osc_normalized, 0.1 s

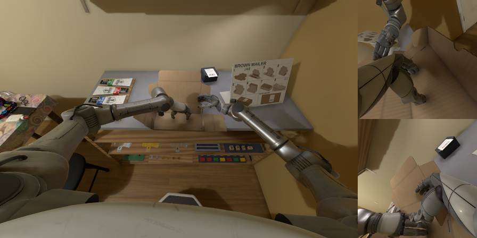R 686 -72 943, -6 99 -12, 99 4 -14, 63, tips 12 11 134, 24 90 135, 6 91 135, -12 92 131. L 632 43 839, 12 1 -99, -14 99 -1, 72, tips 12 -9 134, 25 -97 135, 7 -98 135, -12 -100 131. Base. Head 5 53. Camera 128 6 1491, 60 5 -80, 9 -100 0

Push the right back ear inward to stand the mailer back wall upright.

[-0.037, -0.002, -0.026, 0.004, -0.019, 0.000, -0.21, 0.000, 0.000, 0.000, 0.000, 0.000, 0.000, 0.000, 0.000, 0.000, 0.000, 0.000, 0.000, 0.000, 0.000, 0.000, 0.000, 0.000, 0.000, -0.49, 0.000, 0.000, 0.000, 0.000, 0.000, 0.000, 0.000, 0.000, 0.000, 0.000, 0.000, 0.000, 0.000, 0.000, 0.000, 0.000, 0.000]
